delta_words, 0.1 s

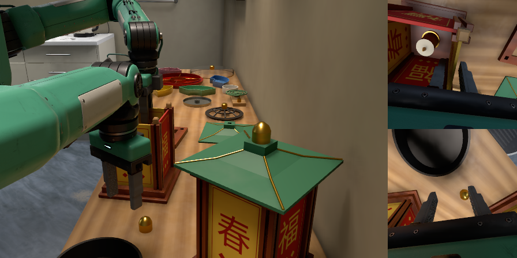R -129 342 552, 0 100 1, -78 -1 63, 56. L -127 303 880, 1 100 0, 17 0 99, 24. Base. Camera 472, 0 36 93, 100 0 0

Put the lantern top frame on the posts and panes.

R right 0 L left 1 up 31 away 5 tipaway 0 B500500500
